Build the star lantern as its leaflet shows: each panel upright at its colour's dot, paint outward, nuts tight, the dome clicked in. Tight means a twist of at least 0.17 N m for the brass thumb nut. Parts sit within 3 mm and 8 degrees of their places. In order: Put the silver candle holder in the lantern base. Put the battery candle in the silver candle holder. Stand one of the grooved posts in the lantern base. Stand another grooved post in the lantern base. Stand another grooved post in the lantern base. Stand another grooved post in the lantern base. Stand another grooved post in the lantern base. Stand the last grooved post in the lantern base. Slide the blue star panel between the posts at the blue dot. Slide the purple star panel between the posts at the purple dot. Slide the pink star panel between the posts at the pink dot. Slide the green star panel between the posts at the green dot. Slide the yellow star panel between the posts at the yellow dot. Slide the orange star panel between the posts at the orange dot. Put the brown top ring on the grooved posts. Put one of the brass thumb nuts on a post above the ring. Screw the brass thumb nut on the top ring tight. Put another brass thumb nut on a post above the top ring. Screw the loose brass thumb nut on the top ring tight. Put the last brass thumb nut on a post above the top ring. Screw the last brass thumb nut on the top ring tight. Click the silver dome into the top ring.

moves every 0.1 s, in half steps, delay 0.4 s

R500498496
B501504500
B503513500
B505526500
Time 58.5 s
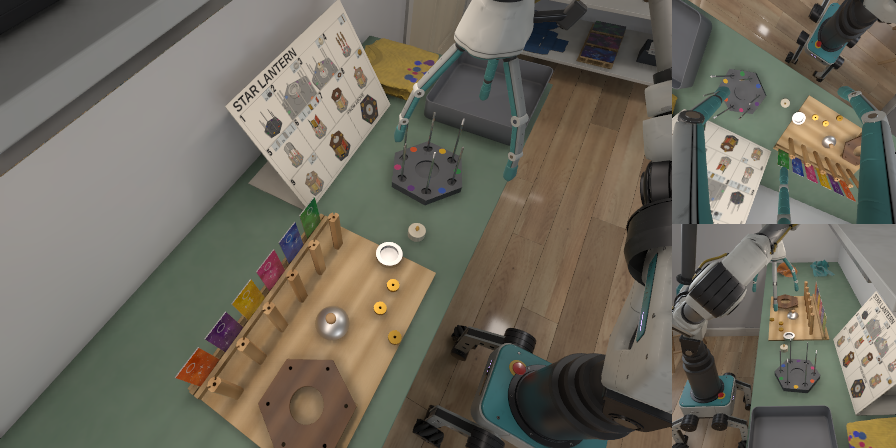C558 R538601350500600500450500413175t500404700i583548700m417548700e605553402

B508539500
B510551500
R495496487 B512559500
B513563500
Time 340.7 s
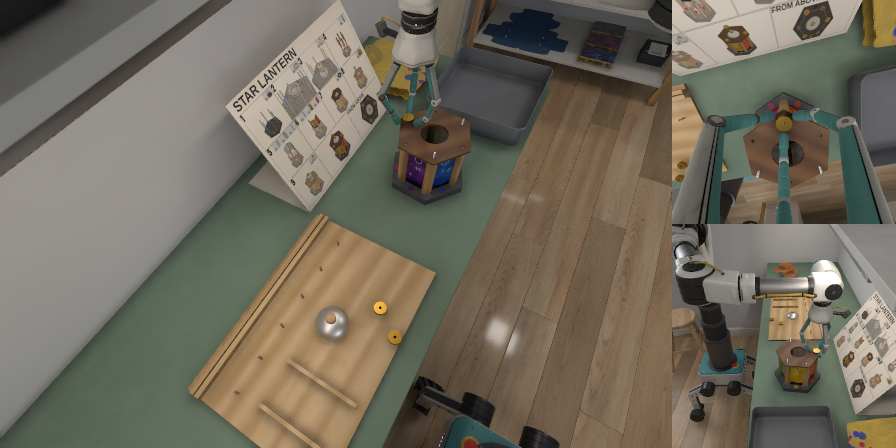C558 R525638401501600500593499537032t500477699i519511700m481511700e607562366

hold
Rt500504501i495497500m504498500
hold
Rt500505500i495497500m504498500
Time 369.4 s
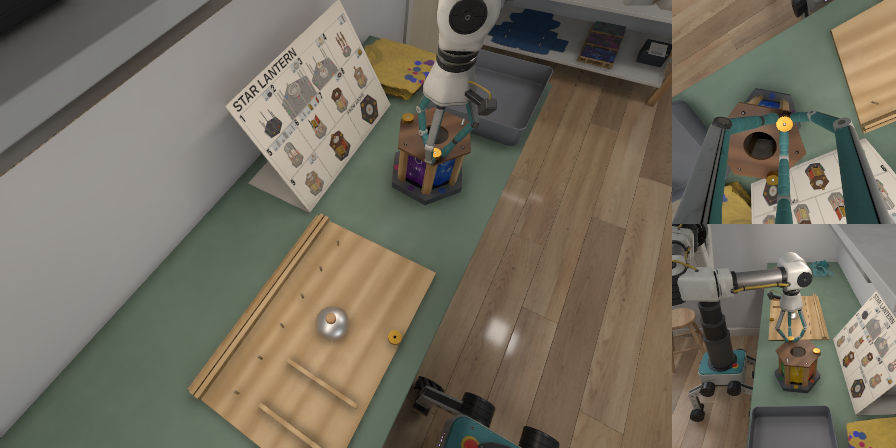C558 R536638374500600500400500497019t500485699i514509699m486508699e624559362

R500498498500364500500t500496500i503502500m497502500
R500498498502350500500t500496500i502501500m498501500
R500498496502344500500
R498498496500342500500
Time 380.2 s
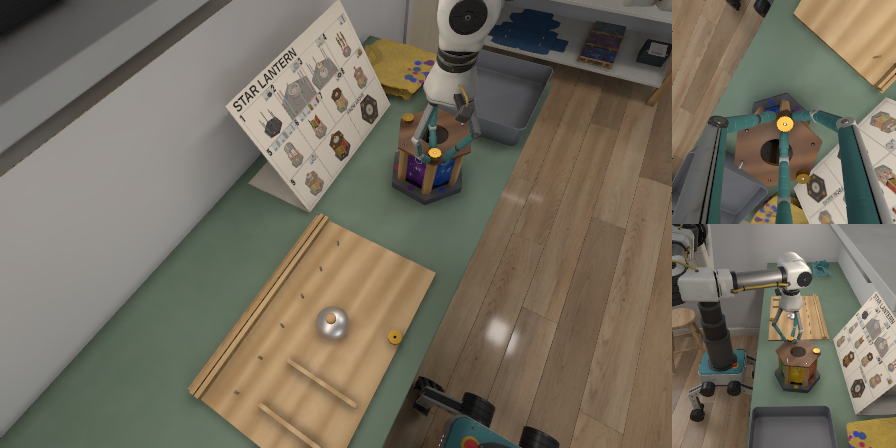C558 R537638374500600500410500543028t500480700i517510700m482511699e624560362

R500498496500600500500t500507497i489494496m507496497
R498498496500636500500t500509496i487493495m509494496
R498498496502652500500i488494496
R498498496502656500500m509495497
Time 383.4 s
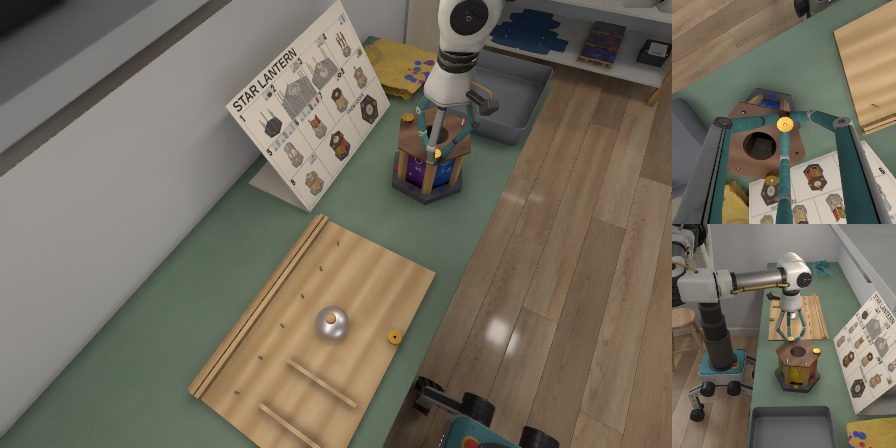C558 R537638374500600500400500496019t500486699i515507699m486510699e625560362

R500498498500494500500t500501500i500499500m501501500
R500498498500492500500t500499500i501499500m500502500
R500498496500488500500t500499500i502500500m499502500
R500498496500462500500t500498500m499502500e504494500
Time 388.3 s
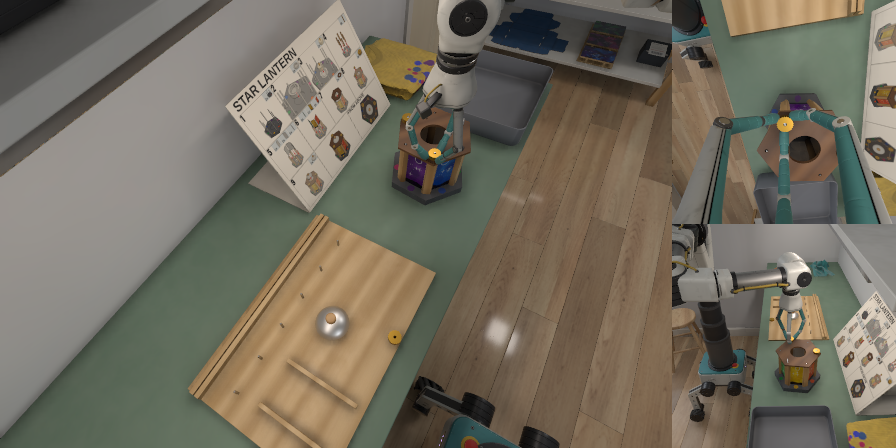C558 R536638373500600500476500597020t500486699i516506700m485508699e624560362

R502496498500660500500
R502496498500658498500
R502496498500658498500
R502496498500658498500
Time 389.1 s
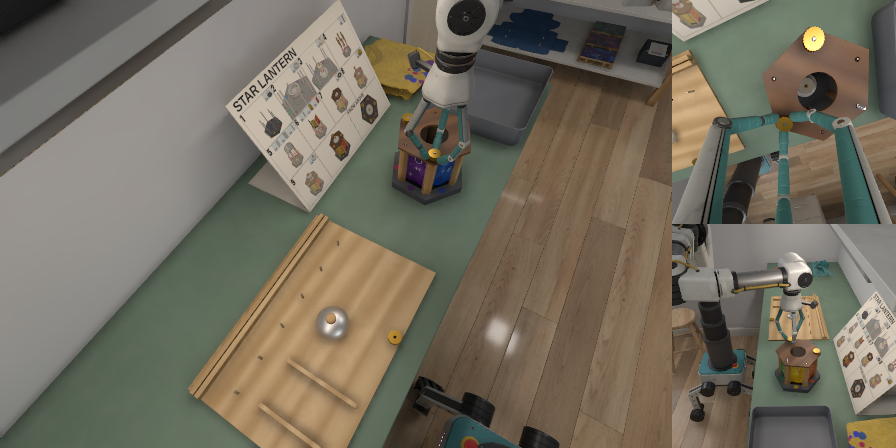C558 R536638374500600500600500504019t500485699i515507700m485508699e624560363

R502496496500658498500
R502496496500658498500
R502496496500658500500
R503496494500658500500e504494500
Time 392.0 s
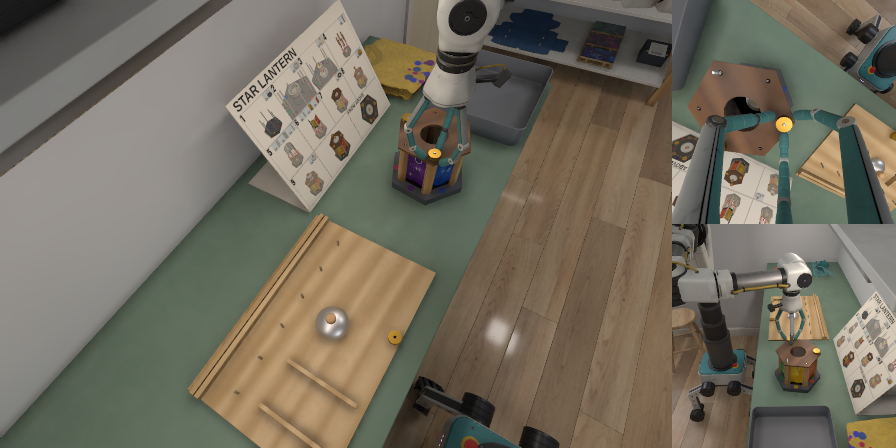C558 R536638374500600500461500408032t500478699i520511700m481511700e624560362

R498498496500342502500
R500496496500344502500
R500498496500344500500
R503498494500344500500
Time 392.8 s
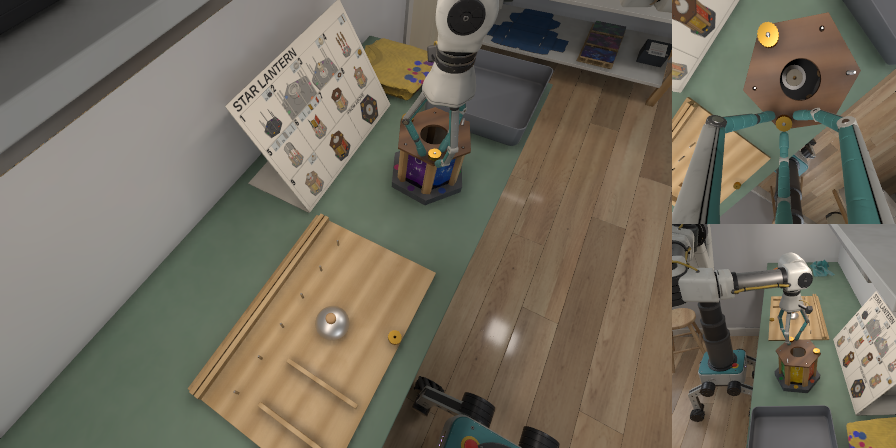C558 R536638374500600500598500480032t500478699i520511700m481511700e624560363

R502496496500342500500e504494500
R500496498500342500500i500500499
R500496498500342502500
R502498498500344502500
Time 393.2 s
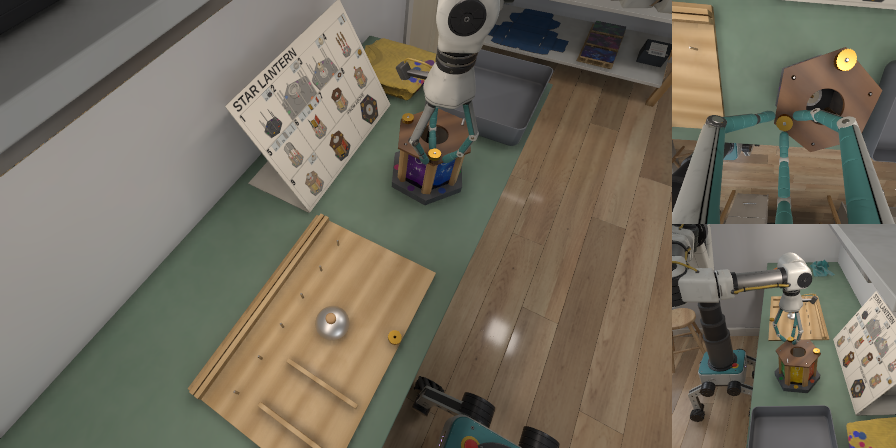C558 R536638373500600500577500563032t500478699i519512700m481511700e624560362

R502498498500344500500
R502498498500370500500i500500501
R500498496500416500500
R500498496500460500500
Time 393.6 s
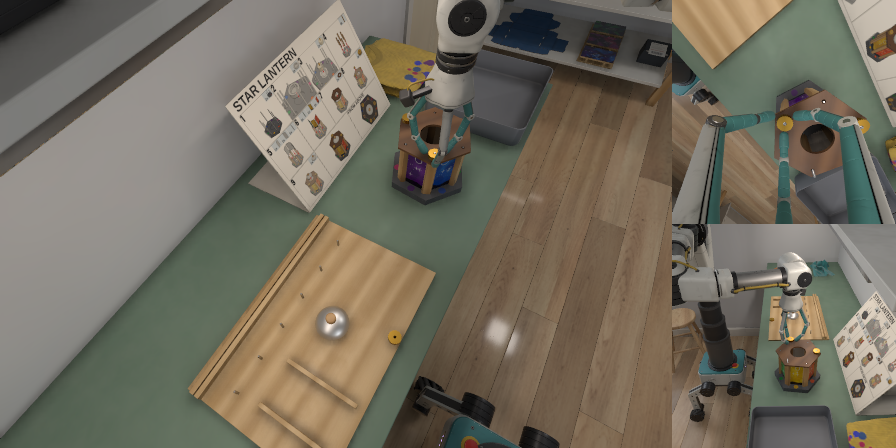C558 R536638374500600500500500600032t500478699i519511699m481511700e624560362

hold
R500496498
hold
Rt500502500i497498500m503498500
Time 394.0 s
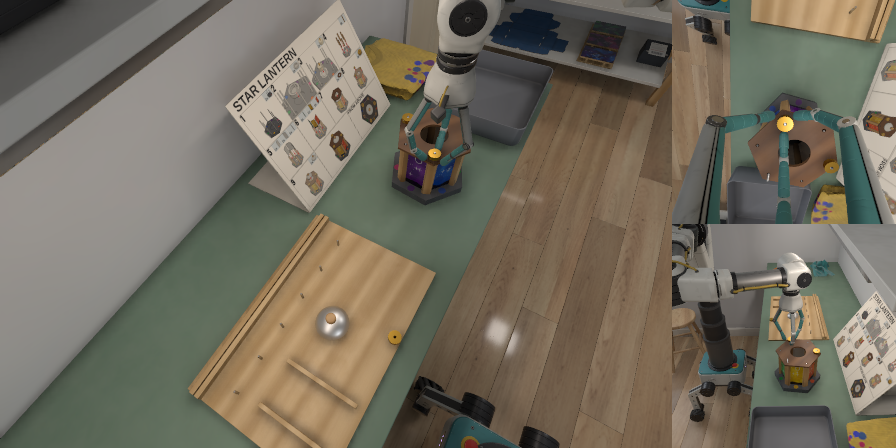C558 R536638374500600500438500578032t500478699i519512700m481511700e625560362

Rt500505500i495497500m505497500
Ri495497500
Rt500505500i499499500m505497500
Rt500505500m501500499
Rt500501500
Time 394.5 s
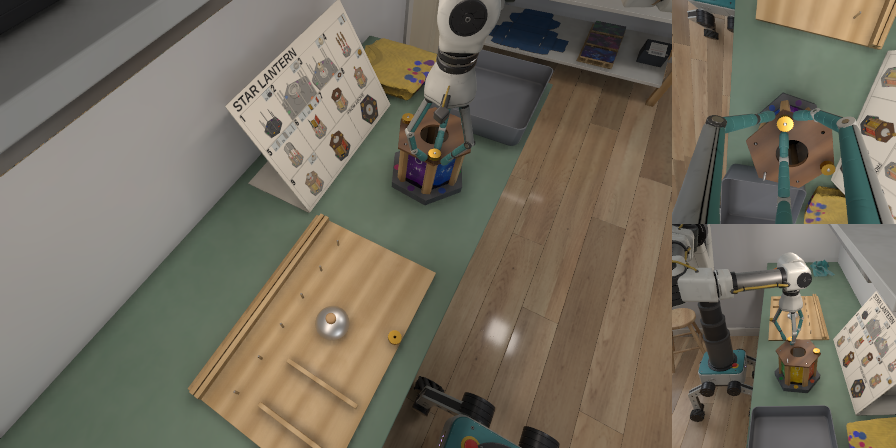C558 R536638374500600500435500576031t500478699i518511700m481511700e624560362

Rt500503498i492495497m507496497
Rt500507497i486492495m512493496
R500498496500508500500i488493496
R500496496500544500500m511495497
R500496496500586500500
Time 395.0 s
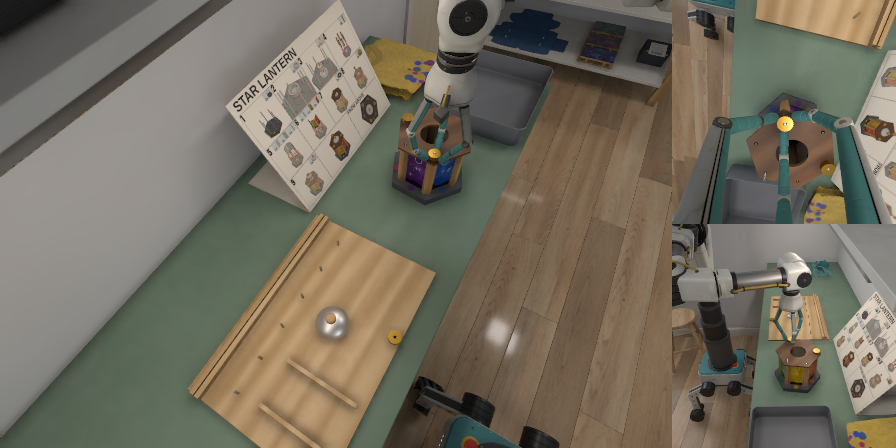C558 R536638374500600500435500576022t500484699i516510700m485509699e624560362

R500496496500620500500m510494497
R500496496500634500500i488495496m509493497
R500496496500638500500
R500498496500640500500i487496496m509492497
R500496496500640500500t500508498i485496496e498494502
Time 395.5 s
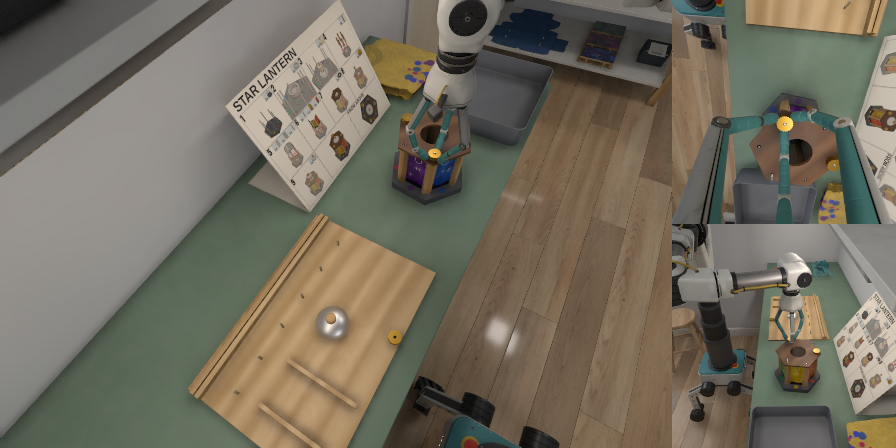C558 R536638374500600500451500587020t500485699i516508700m487509699e624560362

R500498496500640498500t500507498i487496496m508493497
R500496498500640498500
R500498498500642498500
R500498498502642500500i487496496
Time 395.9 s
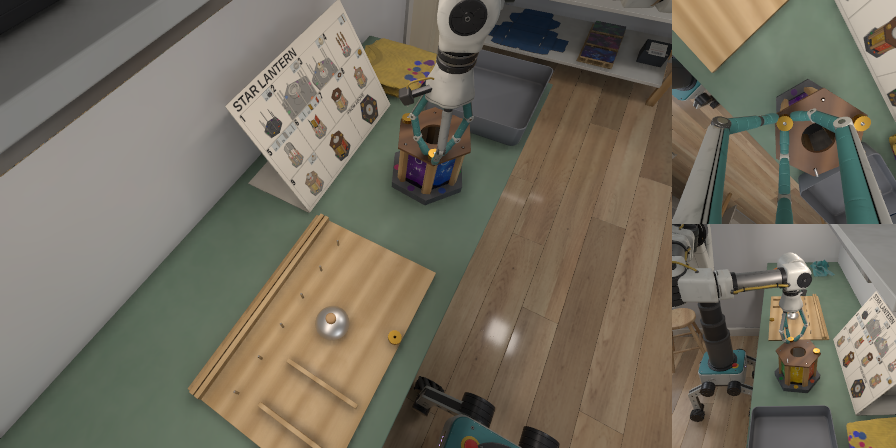C558 R536638374500600500525500597020t500484699i516508700m487508699e625560362

R500498498502640500500
R500496498502640500500
R502498498500634500500m510493496
R502498498500598500500
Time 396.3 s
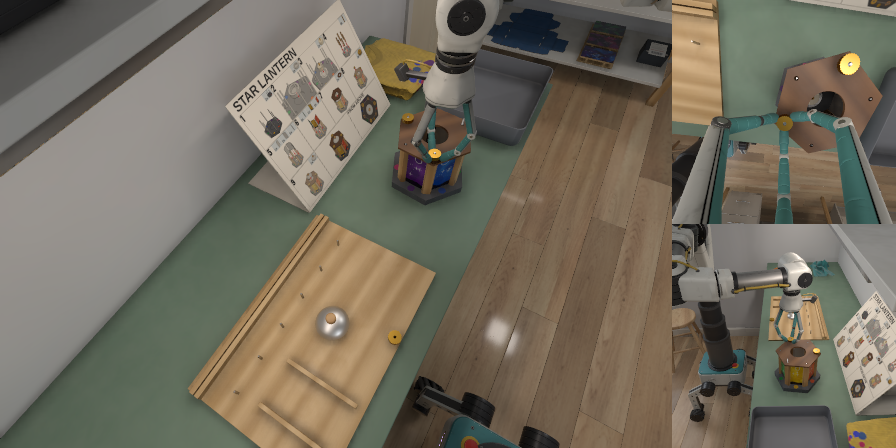C558 R536638374500600499586500551020t500484699i515508700m486508699e624560363

hold
hold
hold
Rt500508498i487496496m511493496
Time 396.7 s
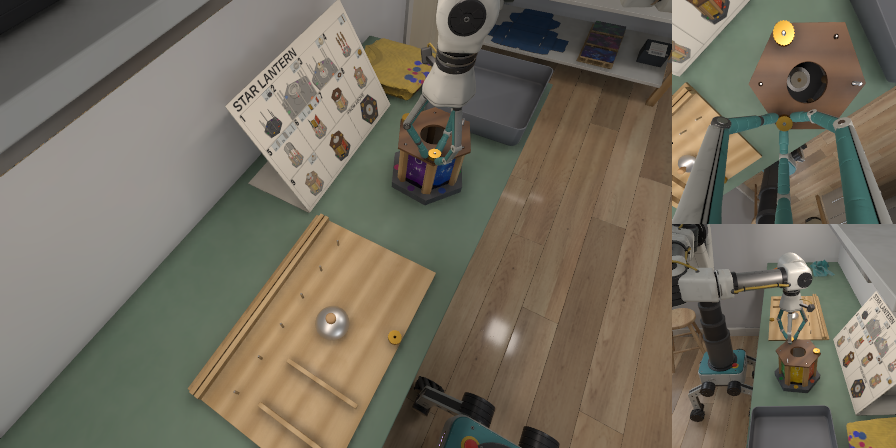C558 R536638374500600500597500475020t500484699i515508700m486508699e624560362

hold
Rt500513496i482493494m516490494
Rt500514495i481492493m517489493
R500496496500516500500t500515495i480491492m519488492
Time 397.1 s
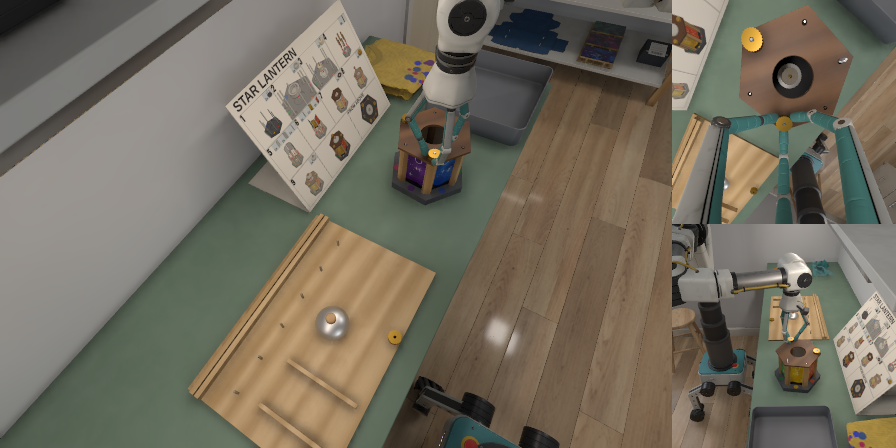C558 R536638374500600500588500453020t500484699i515508700m486508699e624560362

R500496496500544500500t500513495i482493493m517490493
R500496496500568500500t500515495i480491492m519488492
R502496496500584500500t500511497i484494495m514491495
R502496496500588498500i483493494m516490494
R502496496500590498500t500512496
R502498498500584498500
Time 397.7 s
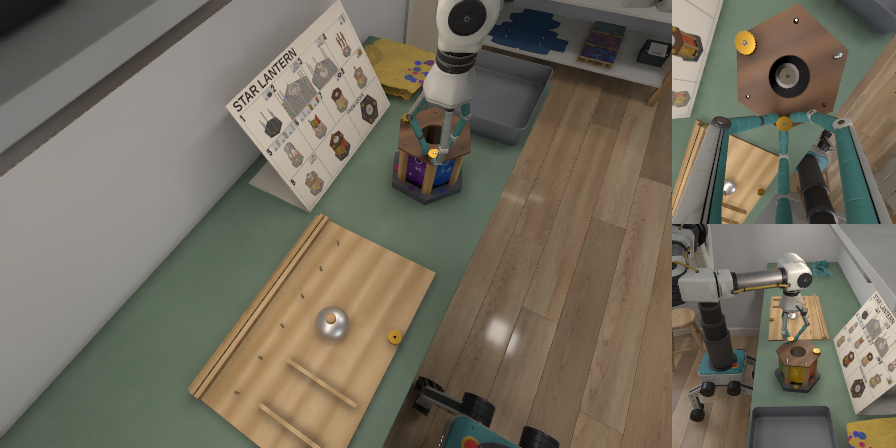C558 R536638374500600500582500442019t500485699i514508699m486508699e624560362

R502496498500570500500t500514495i481493493m518488493
R502496496500556500500t500515495i479492492m520487492
R502496496500548500500t500516494i477491491m521486490
R502496496500546500500
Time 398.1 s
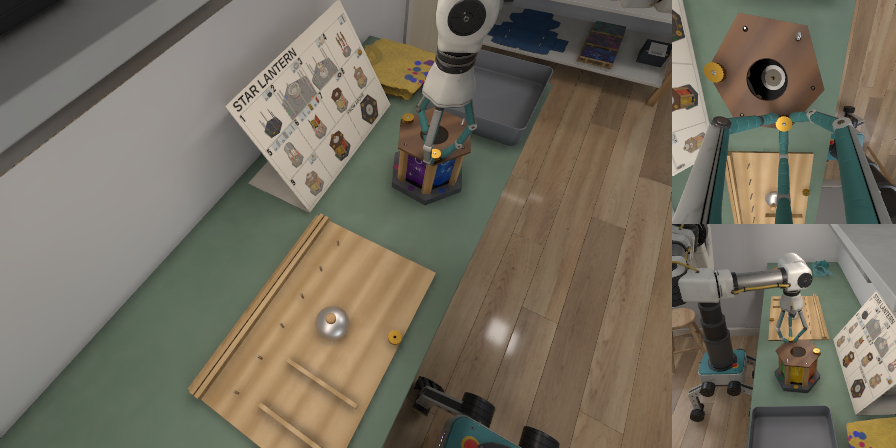C558 R536638374500600500545500411019t500484699i514508699m486508699e624560362

R502496496500544500500
R502496496500544500500t500517494i475490490m523484490e504492500
R502496496500544500500t500518494m523484489
R502496496502544500500
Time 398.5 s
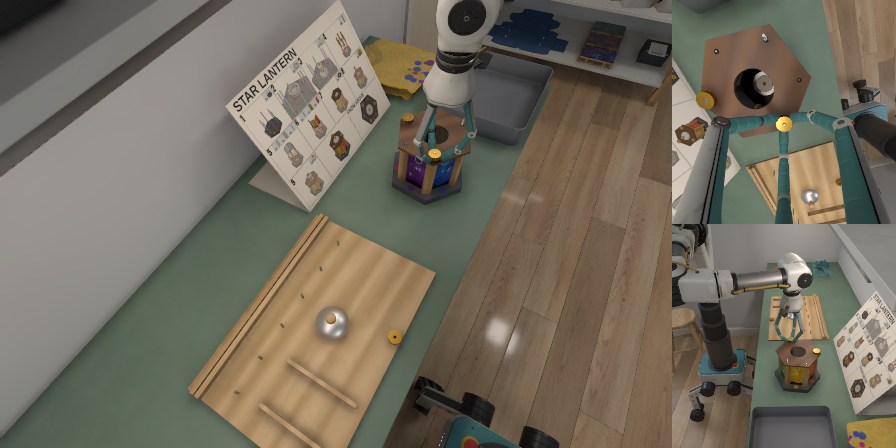C558 R536639374500600500513500401019t500485698i514508699m486508699e624561362

R502496496502544500500
R502496496500538498500t500517494
hold
hold
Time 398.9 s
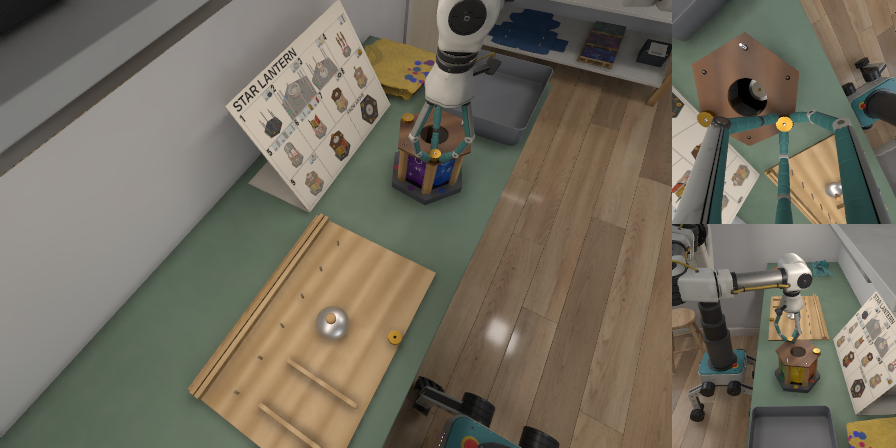C558 R536639374500600499488499401018t500485698i514508699m486508699e625560362

hold
hold
R502496496502512500500
R502496496502522500500i475491490m522483489
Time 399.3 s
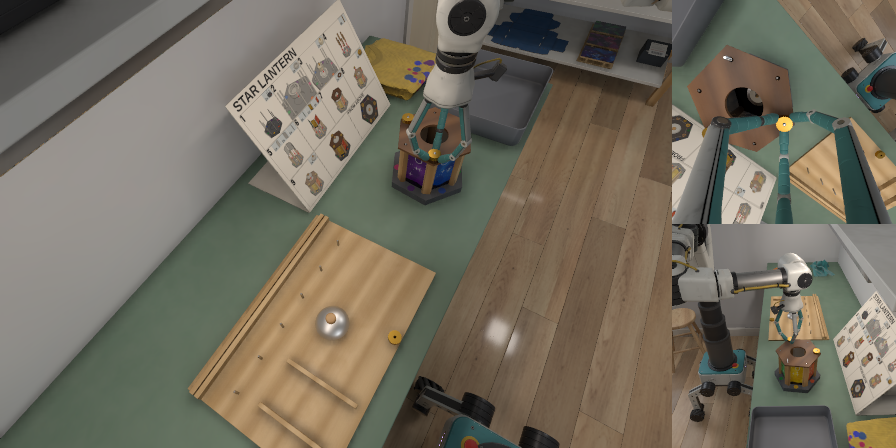C558 R536639374500600500469500405018t500485698i514508699m486508699e624560362

R502496496500530500500
R502496496500534500500
R502496496500536500500
R502496496500536500500
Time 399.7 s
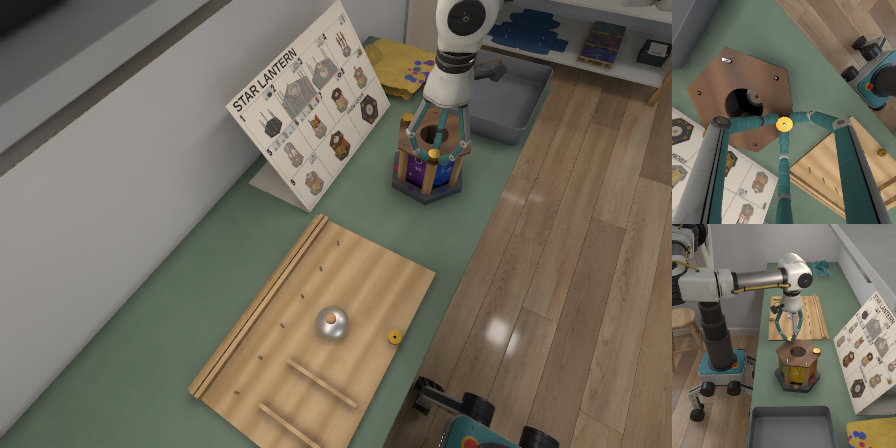C558 R536639374500600500466500406018t500485698i514508699m486508699e624560362

R502496496500536500500i474492490m522482489
R502496496500534500500
R502496496500536500500
R502496496500534500500
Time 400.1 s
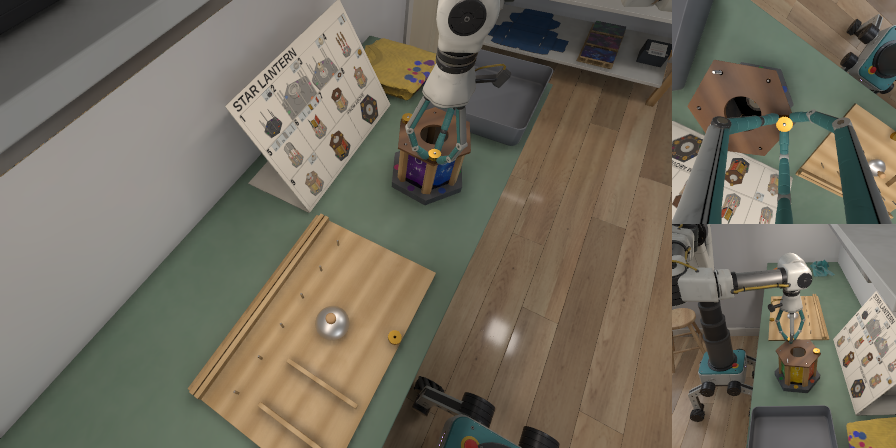C558 R536639374500600500449500414018t500485698i514508699m486508699e624560362

R502496496500536500500i473493490m521480489
R502496496500536500500
R502496496500536500500
R502496496500534500500
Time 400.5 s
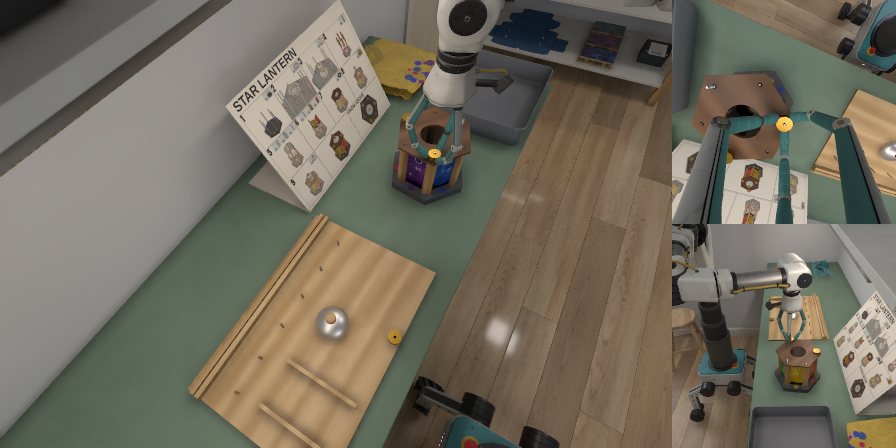C558 R536639374500600500433500426018t500485698i514508699m487509699e625560362

R502496496500524500500
hold
Ri473494490m520479489
hold
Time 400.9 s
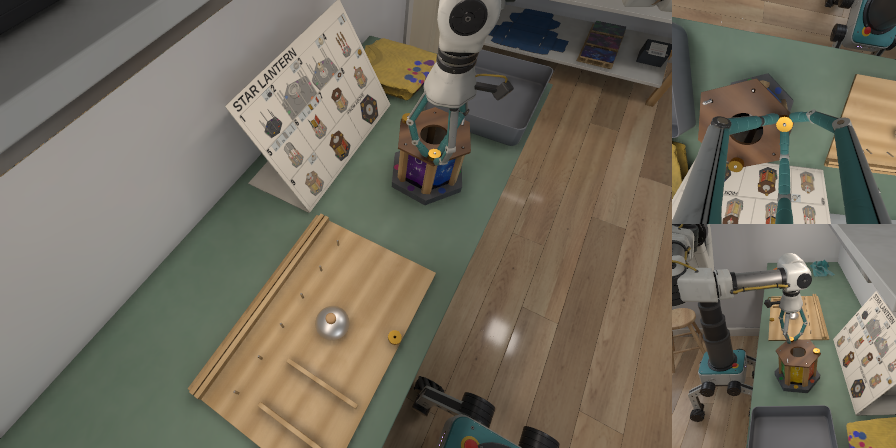C558 R536639374500600500420499440018t500485698i514508699m487509699e625560362

hold
R502496496500512498500
R502496496500522498500i473495490m520478489
R502496496500532500500
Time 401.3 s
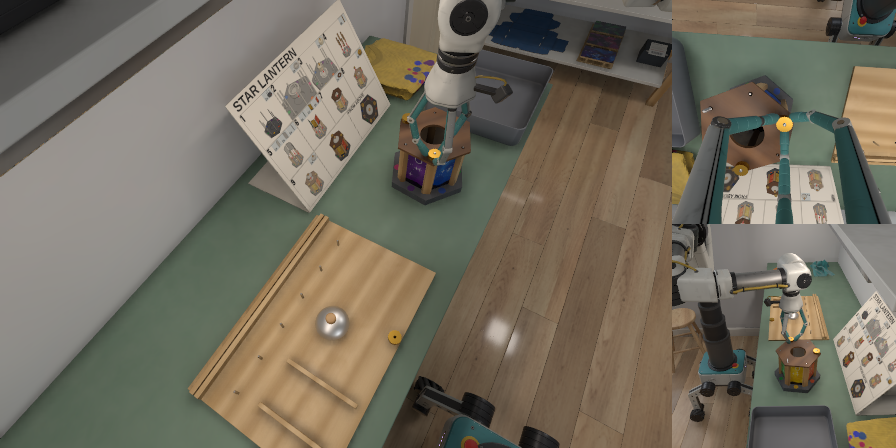C558 R536639374499600500415499447018t500485698i514508699m486509699e625560362

R502496496502534500500
R502496496502534500500
R502496496500534500500
R502496496500524500500m520476488
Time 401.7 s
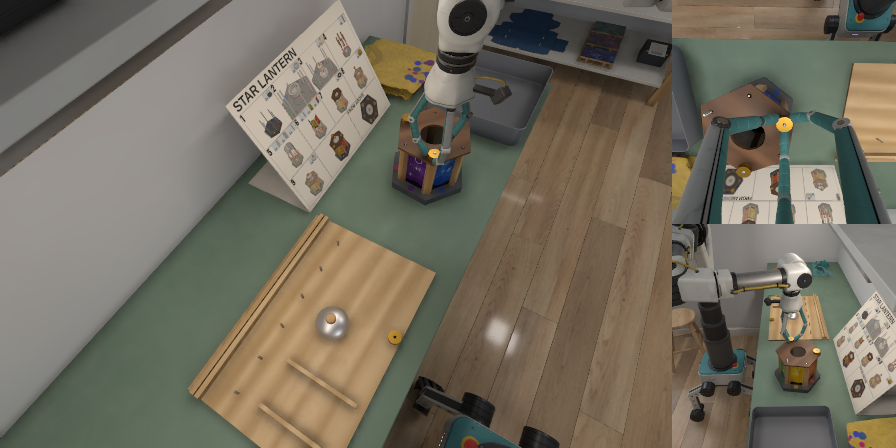C558 R536639374500600500412500453018t500485698i513508699m486509699e625560362

hold
hold
hold
hold
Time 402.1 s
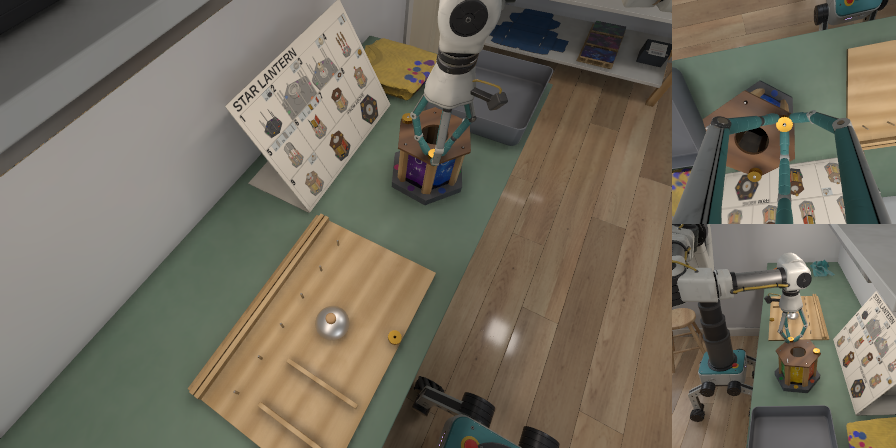C558 R536639374500600500405500470019t500485698i513508699m486509699e625560362

Rt500509497i486497496m511488495
Rt500499500i500500501m500500501
Ri501501500m499500500
Rt500498500m499500500
R500498498t500498500i501501499m499499499
Rt500497500i502501500m498500499
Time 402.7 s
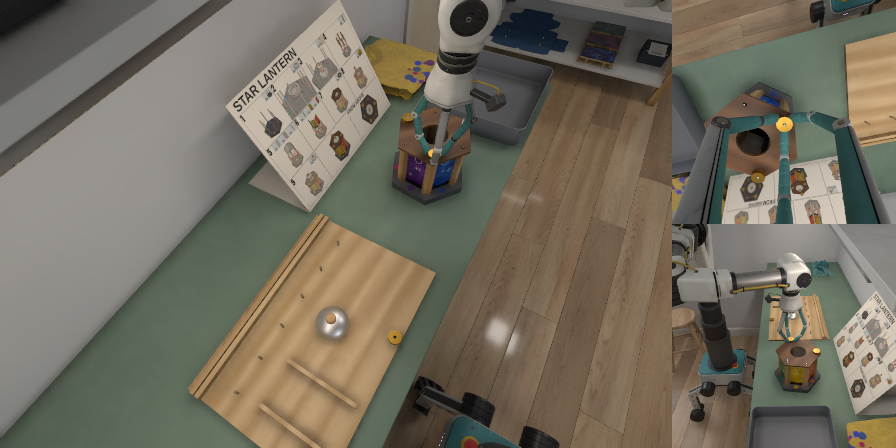C558 R536639374500600500404500473019t500485698i514508699m486509699e625560362

Rt500495500i505503500m495501499
Rt500495501i505503500m495501500
Rt500496501m497501500
hold
hold
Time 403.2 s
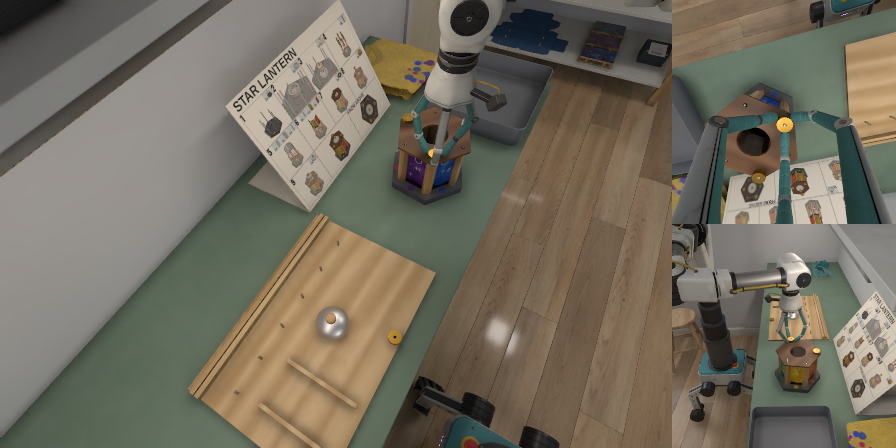C558 R537638374500600500404500473025t500482698i516510699m483511700e625560362

hold
R500490496
R501478494
R496464484500490500500
R491458467500474500500
R482462438500450500500
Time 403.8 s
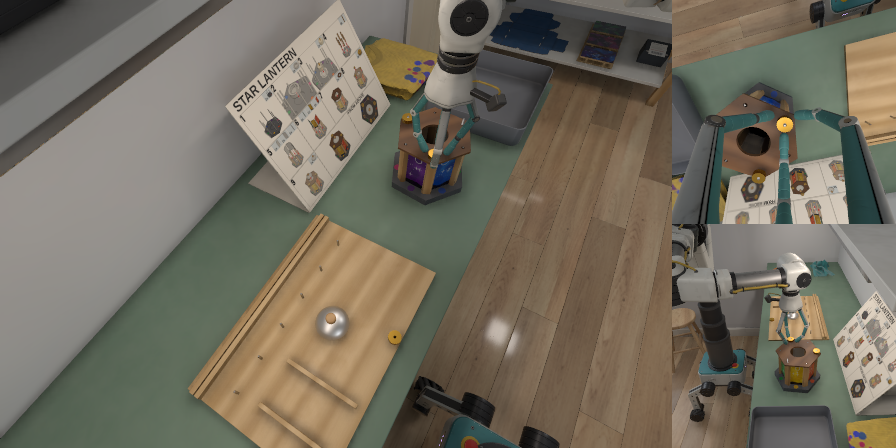C558 R537638374500600500404500473036t500476699i521512700m479512699e625560362

R473474407500424500500
R465488378500400500500e467502511
R459494357500382500500
R456498347500372500500
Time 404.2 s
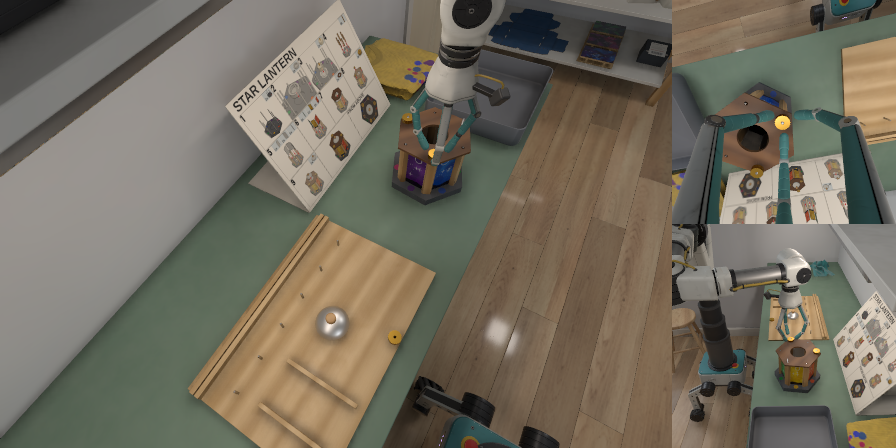C558 R536634372500600500405500469036t500476699i521512700m479512699e625559362

R455498341500366500500
R453498339500364500500
R453496337500364500500e390514516
R453496337498364500500
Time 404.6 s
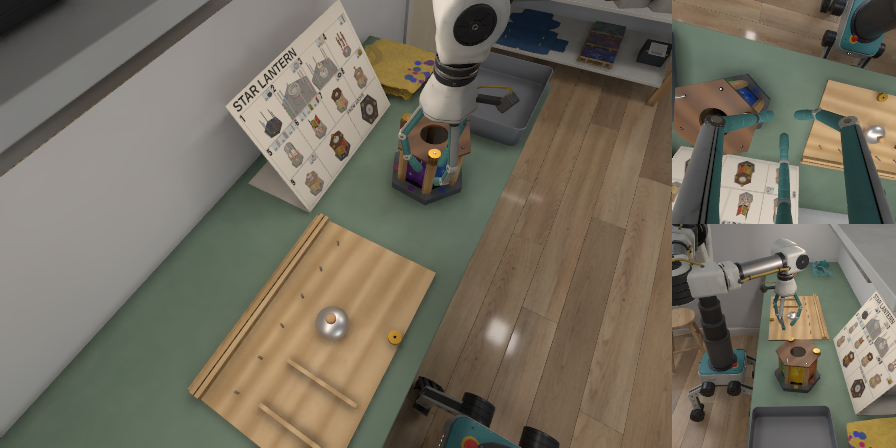C558 R531632355499600500431500427036t500476699i521512700m479512699e619560364

R455496337498366498500
R457500343498370498500
R458504349500376500500
R464520370500392500500
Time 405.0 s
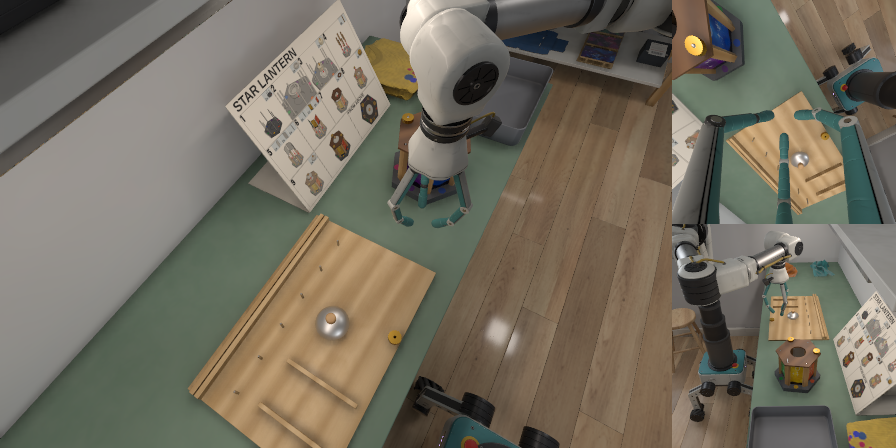C558 R524632329499600501500501400036t500476699i521512700m479512699e603563367

R474540397498414500500
R483574430498442500500e446538481
R492608461498468502500e485550487
R498630482500484502500e505558490
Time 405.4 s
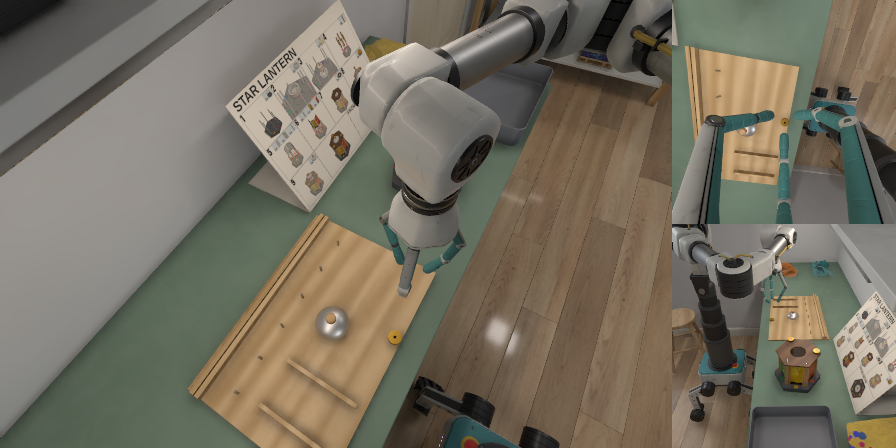C558 R516632304500600500568500427036t500476699i521512700m479512699e578566366

R501636492e517562492
R502618496
R502588496
R500554498
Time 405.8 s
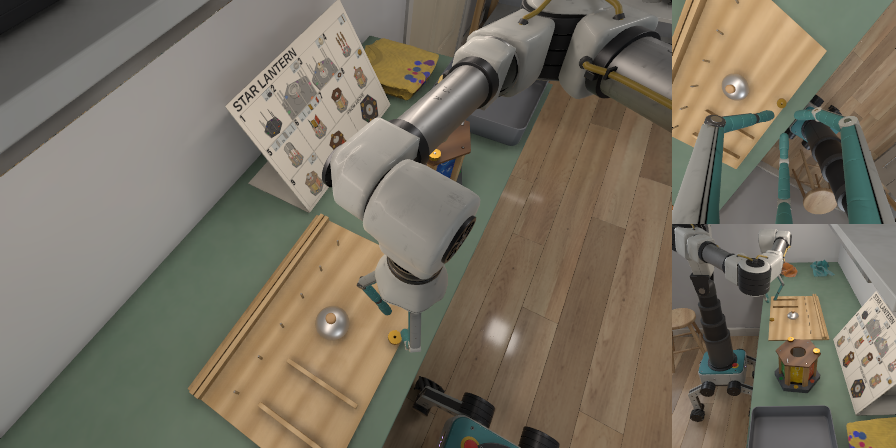C558 R512642290501600500591499460036t500476699i521513700m479513699e564572362

hold
R500508498
hold
hold
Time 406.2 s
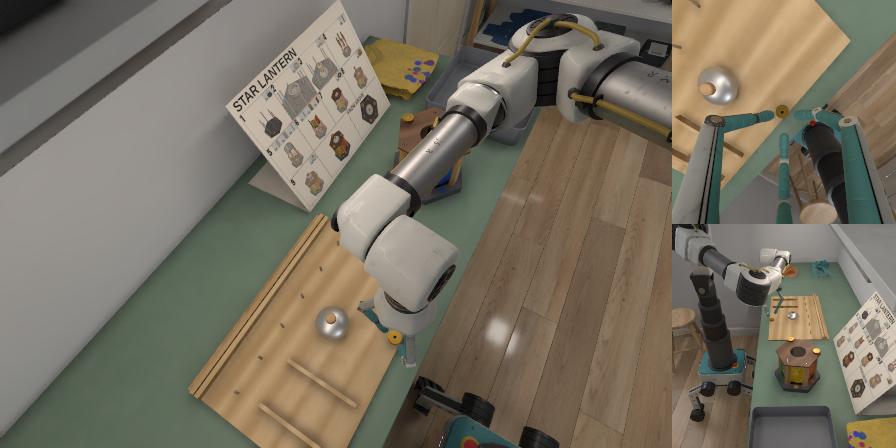C558 R513662290501600500593499462036t500476699i521513700m479513699e565581360

hold
hold
hold
R496508500
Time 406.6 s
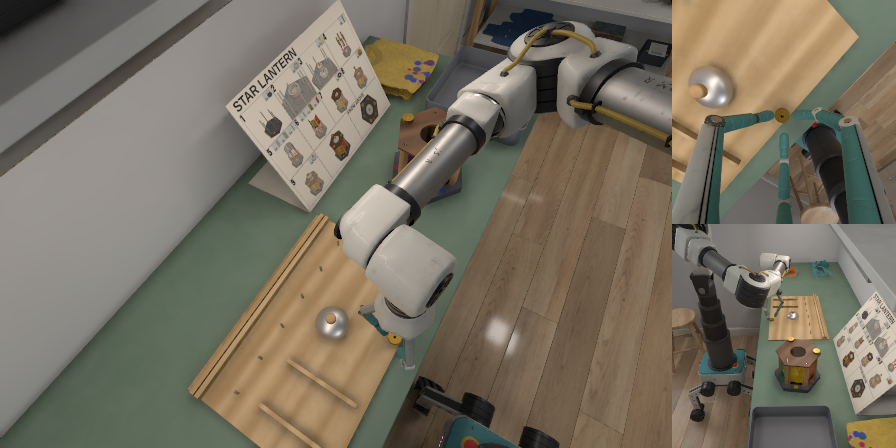C558 R513666290500600500593500462036t500476699i521513700m479513699e565583359

R494518503
R494530503
R496532502
hold
R500512498
hold
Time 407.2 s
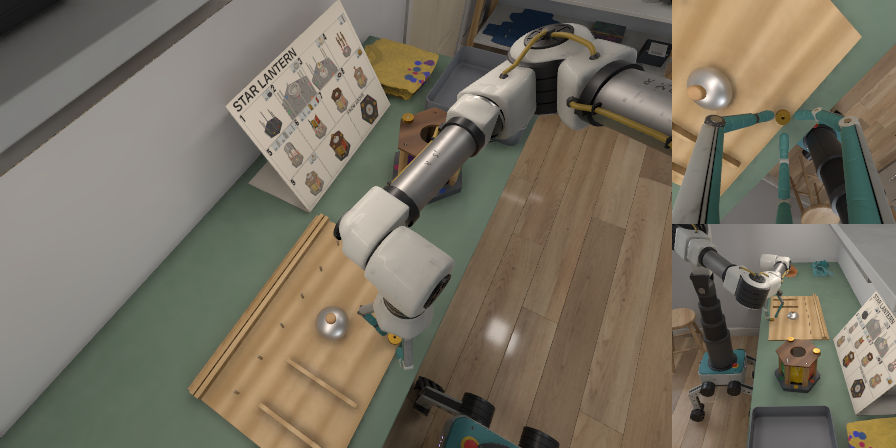C558 R512668290500600500593500462036t500476699i521513700m479513699e565583359

hold
hold
Rt500505500i496497500m504498500
hold
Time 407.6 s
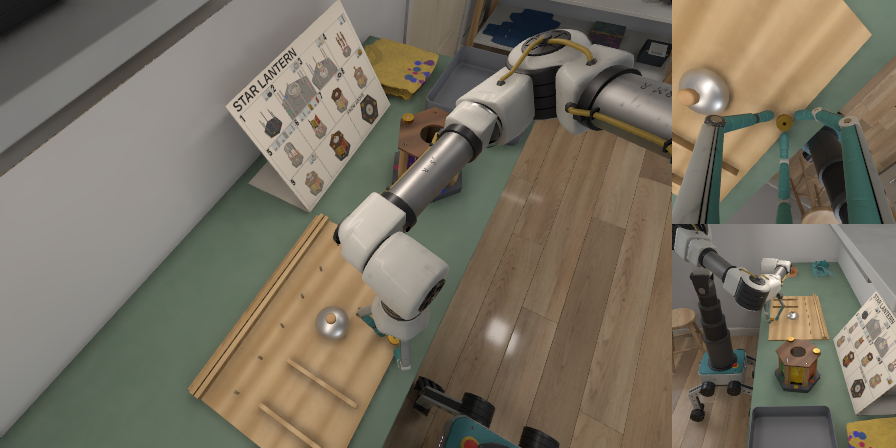C558 R511671290500600500593500462036t500476699i521512699m479512699e566585359

Rt500505500m504498500
Rt500505500i496498500m504498500
Ri496498500m503498500
Rt500505500i496498500m503498500
Rt500499500i501500500m504497500
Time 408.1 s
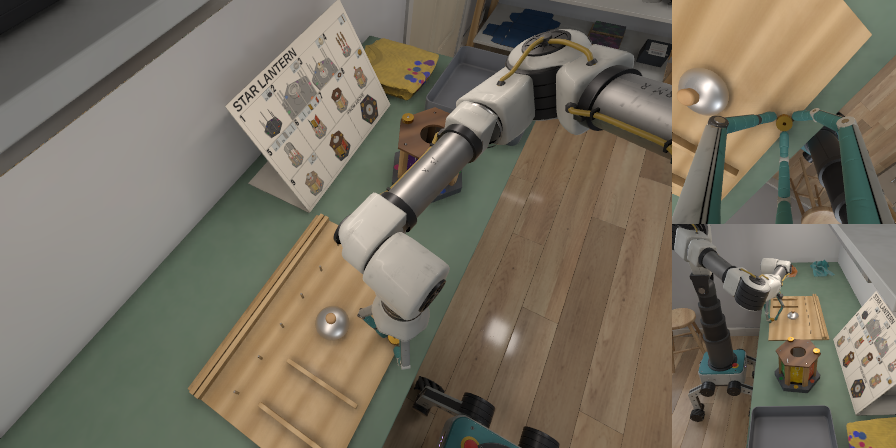C558 R511671290500600500593500462028t500481699i518510699m482511699e566585359

Rt500502499i497498499m502498499
Rt500506498i492495497m507496497
Rt500512496i486493495m511494495
R500492498t500512496i486492495m513493495
R500480496i486492495
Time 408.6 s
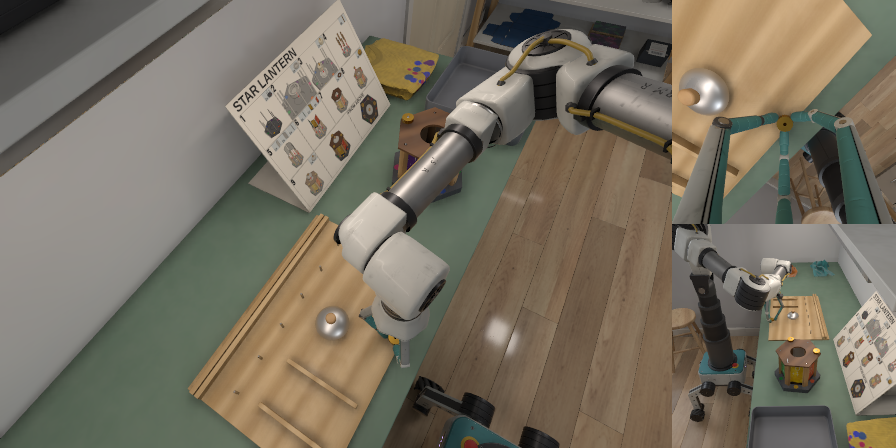C558 R511671290500600500593500462022t500484700i516509700m485509700e566585359

R502456500500498500500t500510497m512492496
R504430504500494500500
R510412523500482500500
R520404546500464500500
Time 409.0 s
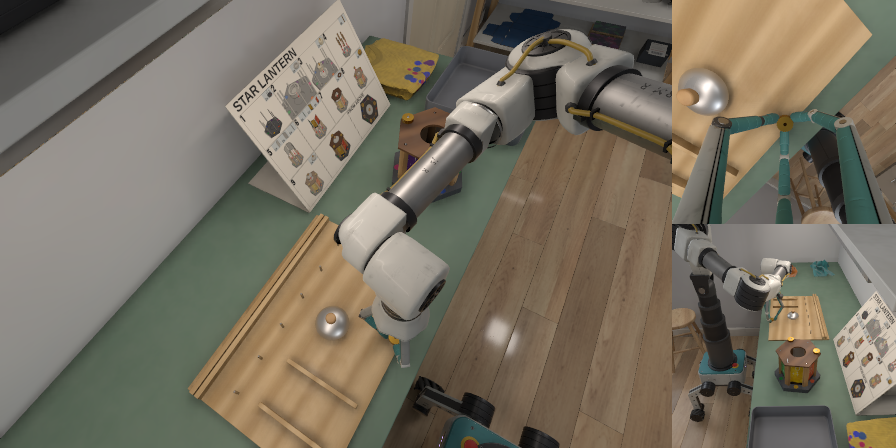C558 R512671290500600500593500462019t500485699i515509699m486509699e566585359

R533404573500442500500
R543402595500424500500
R548402609500414500500
R551404617500408500500
